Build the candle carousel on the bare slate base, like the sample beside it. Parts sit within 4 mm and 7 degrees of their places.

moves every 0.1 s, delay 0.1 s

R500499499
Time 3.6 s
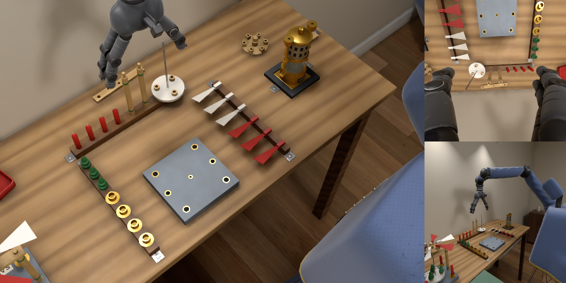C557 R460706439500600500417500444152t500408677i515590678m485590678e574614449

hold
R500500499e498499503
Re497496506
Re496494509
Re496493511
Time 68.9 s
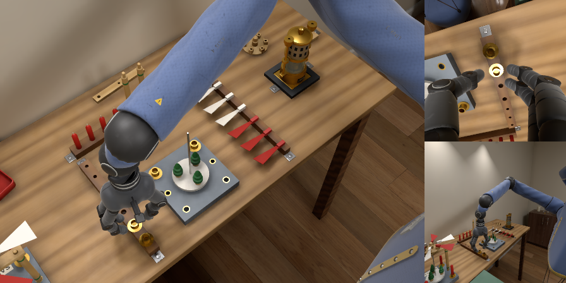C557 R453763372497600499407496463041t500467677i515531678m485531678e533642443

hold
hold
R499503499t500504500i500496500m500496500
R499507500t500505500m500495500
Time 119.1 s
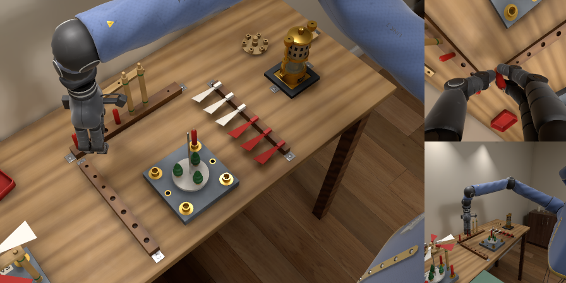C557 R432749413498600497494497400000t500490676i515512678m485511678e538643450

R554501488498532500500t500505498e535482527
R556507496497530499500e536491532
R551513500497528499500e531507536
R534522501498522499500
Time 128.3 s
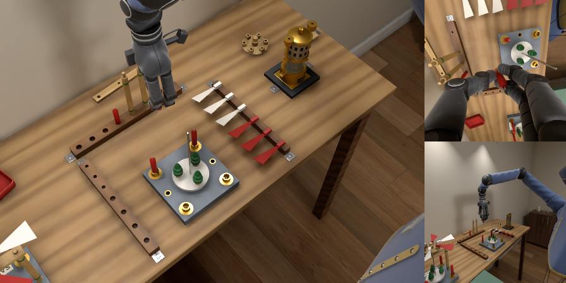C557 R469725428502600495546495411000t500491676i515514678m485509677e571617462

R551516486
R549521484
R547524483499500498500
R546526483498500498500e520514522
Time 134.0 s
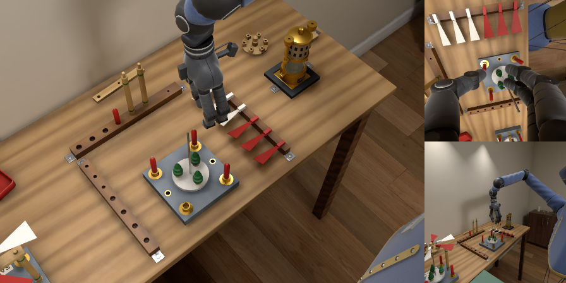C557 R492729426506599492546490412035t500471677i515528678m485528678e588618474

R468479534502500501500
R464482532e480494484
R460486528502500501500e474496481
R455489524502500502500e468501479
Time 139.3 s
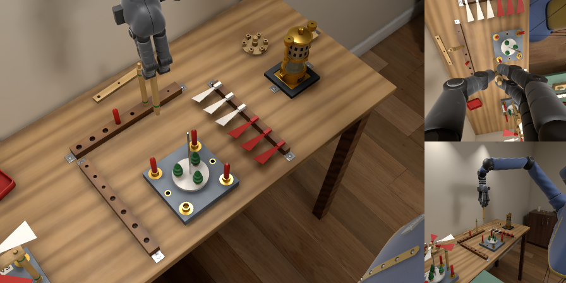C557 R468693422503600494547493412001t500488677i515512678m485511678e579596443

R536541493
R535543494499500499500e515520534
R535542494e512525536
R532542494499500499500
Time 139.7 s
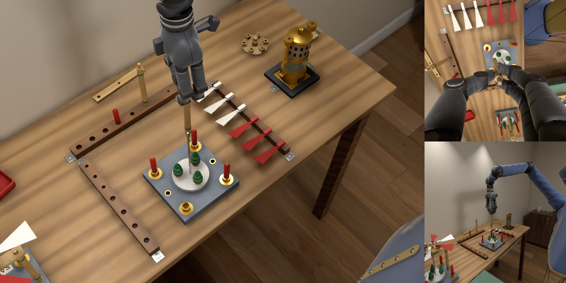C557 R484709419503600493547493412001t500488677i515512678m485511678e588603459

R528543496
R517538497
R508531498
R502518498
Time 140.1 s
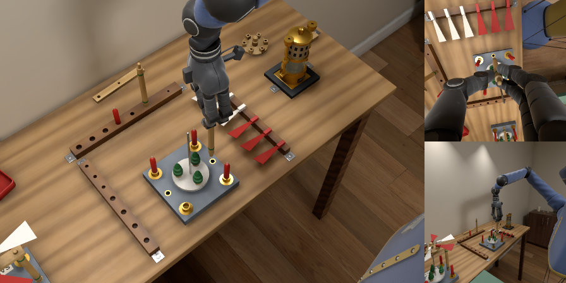C557 R496727418503600493547492412001t500488677i515512678m485511678e590613471

hold
hold
hold
hold
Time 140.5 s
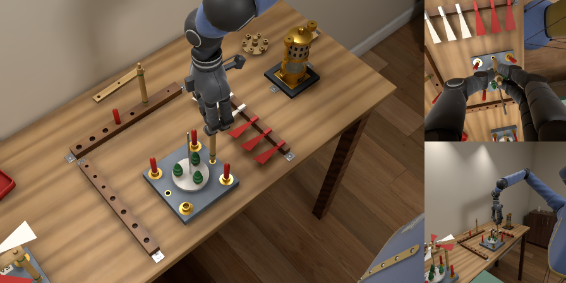C557 R496732418504600493547492412001t500488677i515512678m485511678e589616473

hold
R499501501
R499502503
R500502502
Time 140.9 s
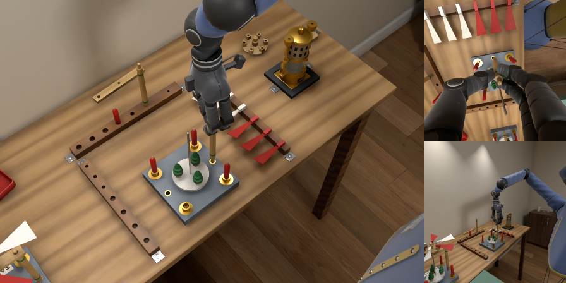C557 R496732418504600492547492412001t500488677i515512678m485511678e589616473

R500501500e501501501
Re501500500
R500499498
hold
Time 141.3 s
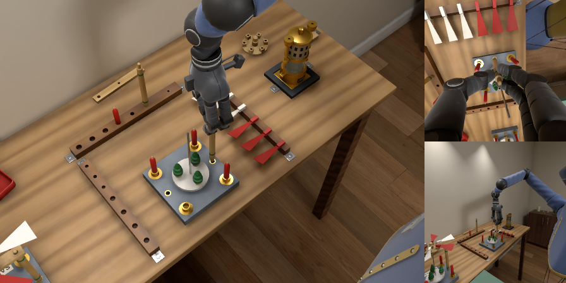C557 R496733419504600492547492412001t500488677i515512678m485511678e589616473

hold
R501501499
R502502498
R501504498
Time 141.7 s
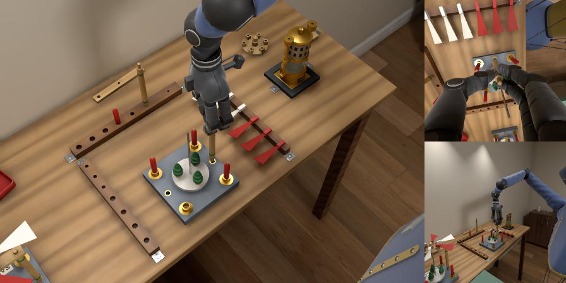C557 R496734419504600492547492412001t500488677i515512678m485511678e589616473

R500505497
R500505497
R500505497
R501505496
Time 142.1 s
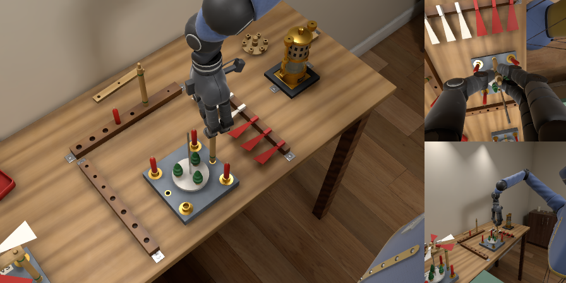C557 R496736419504600492547492412001t500488677i515512678m485511678e588618474

R501505496
hold
hold
hold
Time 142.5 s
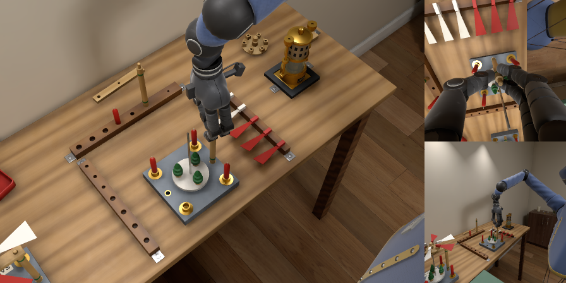C557 R496738418504600492547492412000t500489677i515512678m485511678e587619474

Rt500502499i500499499m500499499
Rt500494500i500505500m500506500
Rt500485500i500513500m500514500
Rt500483500i500515500m500516500
Ri500512500
R500499498i500506500
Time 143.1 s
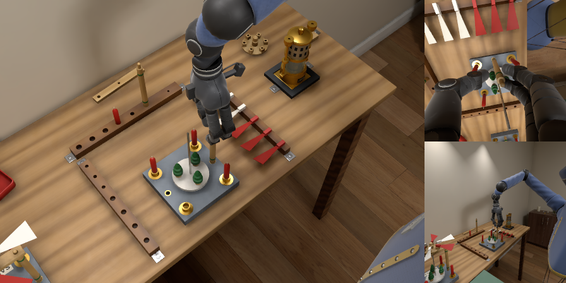C557 R496739418504600492547492412027t500474677i515524678m485524678e587619474

hold
hold
hold
hold
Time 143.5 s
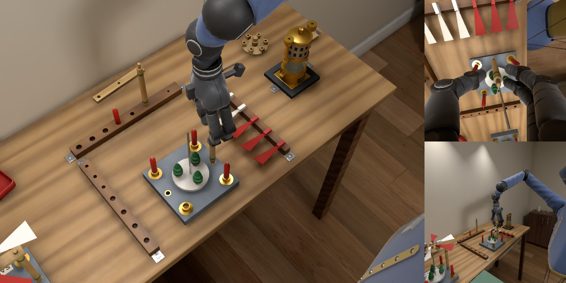C557 R496739418504600492547492412034t500471677i515527678m485528678e587619474

R500492499
R500479499e507491496
R500464498e511483491
R500454498500499500500e513478487
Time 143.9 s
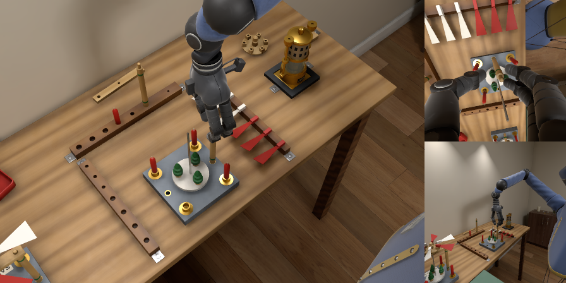C557 R496733418503600492547492412034t500471677i515527678m485528678e589617473

R495449500500496500500e511476483
R489449503501494500500e505475478
R478455508501493500500e495478474
R466465513501492500500e483483472
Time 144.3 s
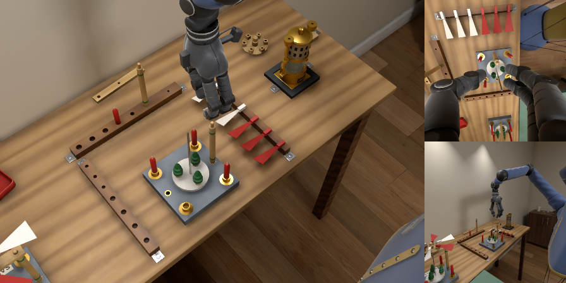C557 R493712419503600493552492415034t500471676i515527678m485528678e594606466

R457478518501492500500e472490472
R452489520502493501500
R451496521502494501500
R451498521502494501500
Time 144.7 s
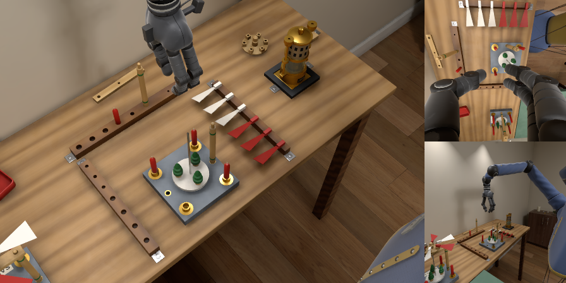C557 R474704427504600494561493421034t500471676i515527678m485528678e584601454

R451499521502494501500
R451499521502494502500e458509472
R451503521502494502500e457513471
R453509521502494502500e455519474
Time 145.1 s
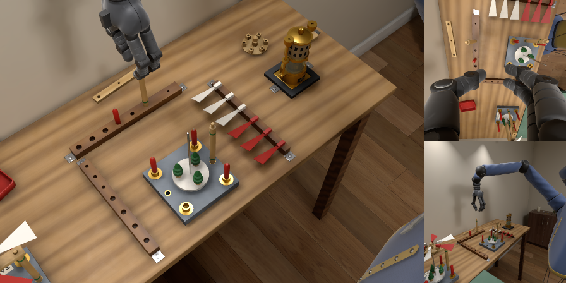C557 R453704437504600495568494427034t500471676i515527678m485528678e566604442

R457520519502493501500
R465533515502492502500
R476544510502493502500
R489551506501493502500e483534523
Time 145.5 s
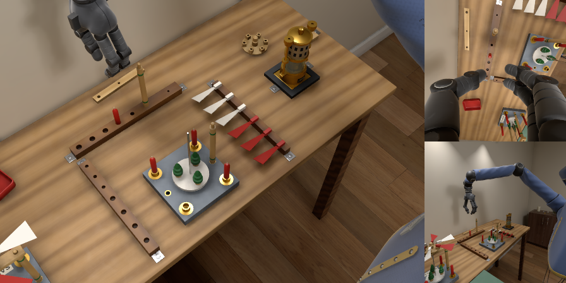C557 R436714444504600497576495435034t500471676i515527678m485528678e549613433

R497554502501494502500e488535530
R500555500501494502500
R501554498501494501500
R501552498501494501500
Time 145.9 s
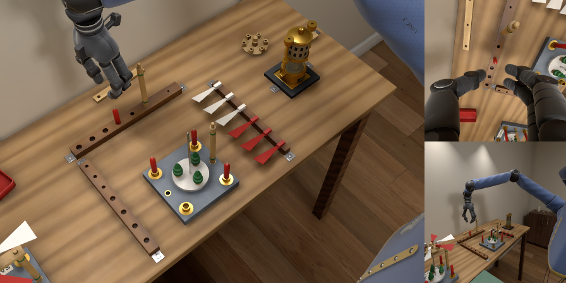C557 R434737446502600498582497442034t500471676i515527678m485528678e545625443

R500546498501496501500
R500538499
R501525499
R501510498e496513506
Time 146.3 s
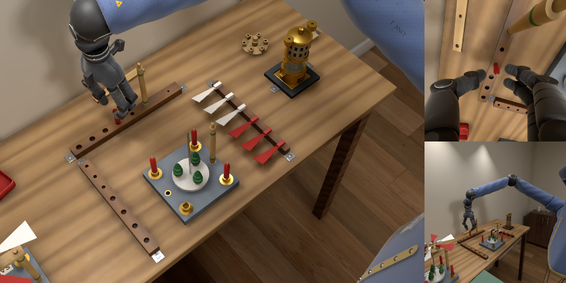C557 R434756445502600499584498446034t500471676i515527678m485528678e541635449

hold
hold
hold
R500499499
R500500499500499500500t500504500i500496500m500497500
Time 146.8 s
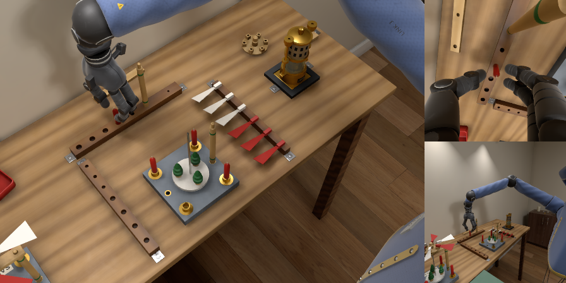C557 R434758445502600499584498446034t500471676i515527678m485528678e541637451

R499506499t500505500i500495500m500496500
R499513499i500495500
R499518499t500505500i500495500m500496500
R500518499t500505500i500495500m500496500
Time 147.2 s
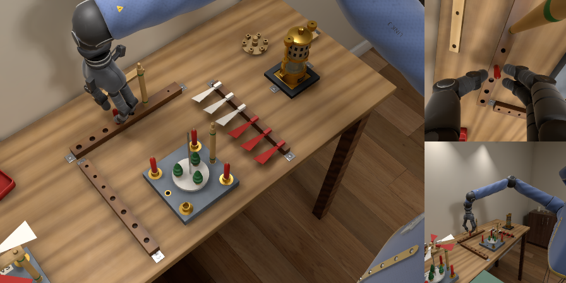C557 R434761445502600499585498447026t500475676i515523678m485525678e540639451

R500514499t500505500i500495500m500496500
R500508499t500505500i500495500m500496500
R501504499t500505500i500495500m500496500
Rt500505500i500495500m500496500
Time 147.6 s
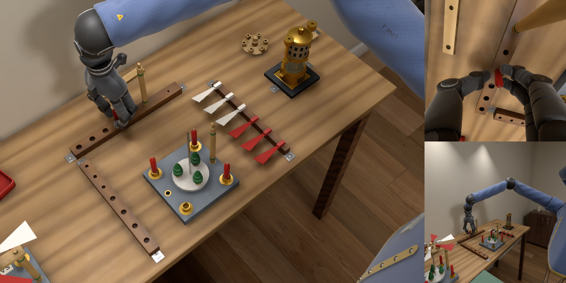C557 R433767446502600499585498447015t500481676i515518678m485520678e539643452

Rt500505500i500495500m500496500
R500498498t500505500i500495500m500496500
Rt500505500i500495500m500496500
Rt500505500i500495500m500496500
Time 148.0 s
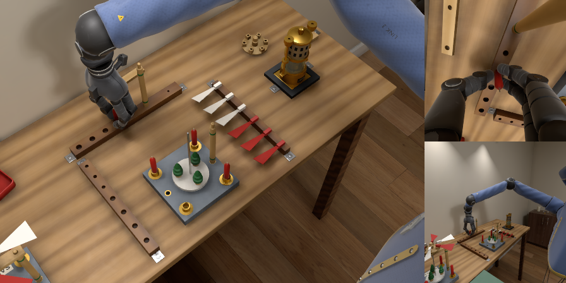C557 R434768446502600499585498447004t500487676i515512678m485516678e539644453

R500499499t500499500i500495500m500496500
Rt500502499i500498499m500499500
R500498499t500505498i500497498m500497499
R500492499t500508497i500497498
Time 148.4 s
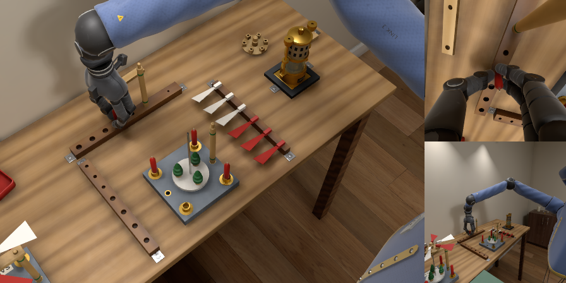C557 R433768446502600499585498447001t500488677i515509679m485513678e539644452

R500486498m500497498
R501480498t500504498
R501476496
R504473483499502499500m500496499
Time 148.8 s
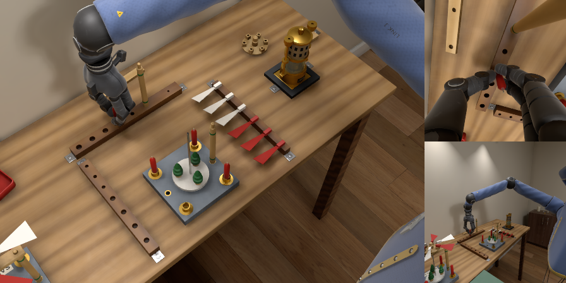C557 R434763446502600499585498447000t500491676i515508678m485514678e540641452

R507474468499504499500
R510479456500505499500
R513485450500505498500t500504499i500497499e500490491
R515490448499505498500e499493492
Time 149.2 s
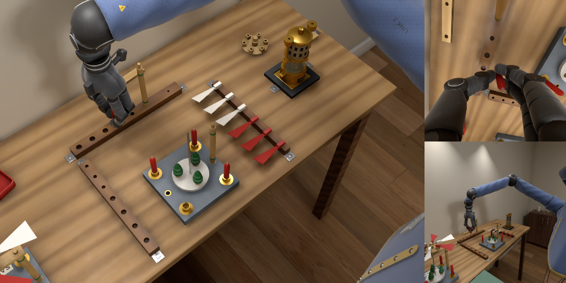C557 R436753434502600498582498443000t500490676i515508678m485514678e542635450

R516490448498506498500e500495495
R520491449498506498500t500505498i500497499
R522493449499505498500m500495499
R525495450499505498500t500506498i500497499m500495498
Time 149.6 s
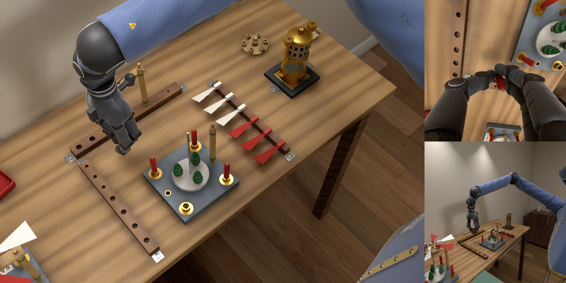C557 R444749412504600497577495436000t500491676i515507677m485514678e544631447

R527497452498505498500
R530500454498505499500i500497499m500494498e503502505
R533502456498505499500e503502505
R535503458498505498500e502504506
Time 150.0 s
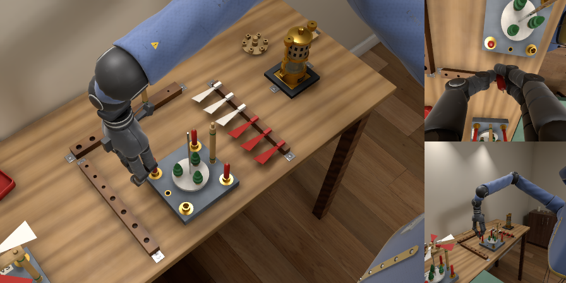C557 R455748392505600495572493431000t500491677i515506677m485514678e545630448

R537504459498505498500
R540505466498505498500
R541506477498505498500
R531506506499504499500
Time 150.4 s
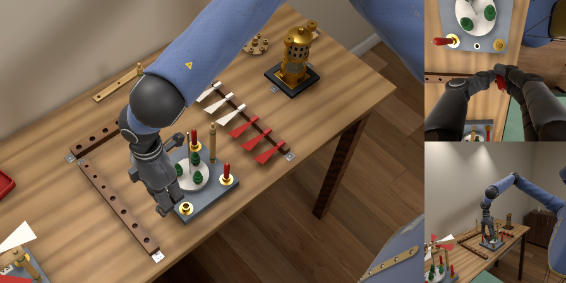C557 R471749376506600493566491426000t500491677i515506677m485514678e547631452

R517508531499502499500e520505526
R507516530
R503522515t500503498i500499499m500496498
R500516504
